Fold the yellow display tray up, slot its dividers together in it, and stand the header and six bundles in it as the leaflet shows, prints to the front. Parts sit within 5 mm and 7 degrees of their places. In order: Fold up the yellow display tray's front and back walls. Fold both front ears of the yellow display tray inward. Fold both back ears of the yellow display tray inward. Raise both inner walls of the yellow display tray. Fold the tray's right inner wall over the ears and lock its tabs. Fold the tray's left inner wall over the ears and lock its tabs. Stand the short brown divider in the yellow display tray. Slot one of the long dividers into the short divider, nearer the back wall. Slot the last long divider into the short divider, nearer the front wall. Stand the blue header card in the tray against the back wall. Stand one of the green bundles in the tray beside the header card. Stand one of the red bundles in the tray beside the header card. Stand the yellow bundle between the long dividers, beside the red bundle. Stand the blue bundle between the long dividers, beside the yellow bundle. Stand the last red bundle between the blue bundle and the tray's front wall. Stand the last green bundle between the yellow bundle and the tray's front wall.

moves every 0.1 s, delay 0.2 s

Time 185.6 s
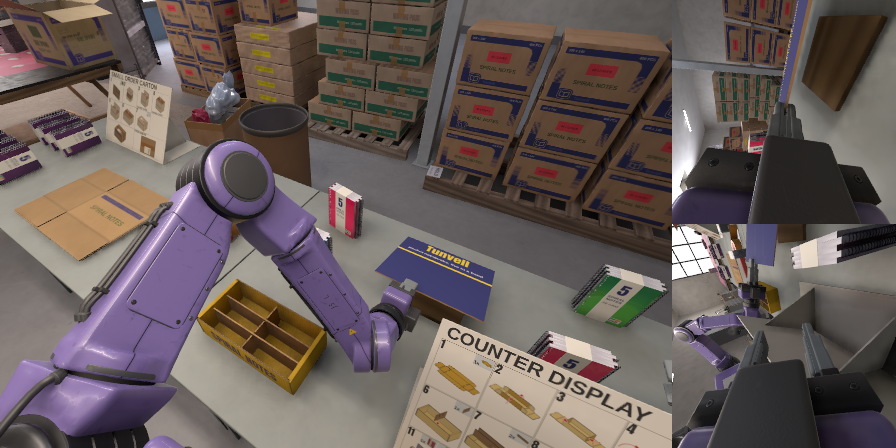C543 R613615294422550537545587479046e630577195 L540640356549535580482594470002e467556327 E526543

L492433510488501506500
L511439506484504504500
R500500500 L531447501480508501500
L552458495478511498500
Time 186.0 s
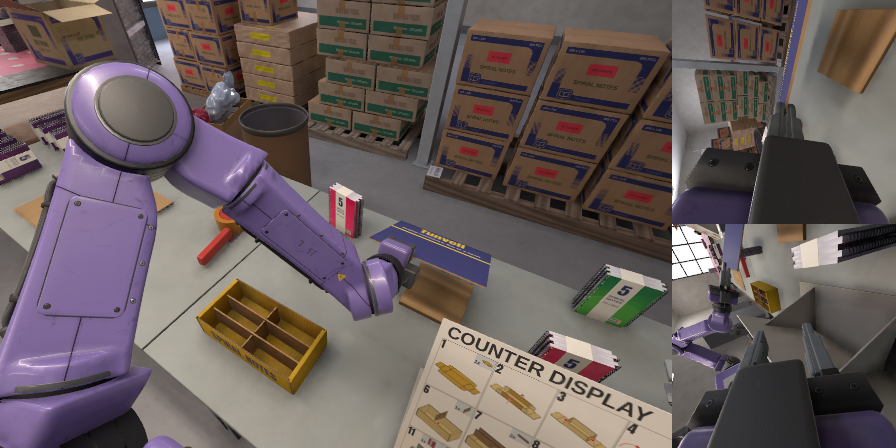C543 R614615294422550537545587479046e630577195 L536618359546549574475587458002e453534318 E526543

L564466492477514496500e528483477
L569466491480515491500e527495489
R500499501500501501500 L570460493483516486500e514512510
R499492507499505508500 L565452498485515482500e496534535
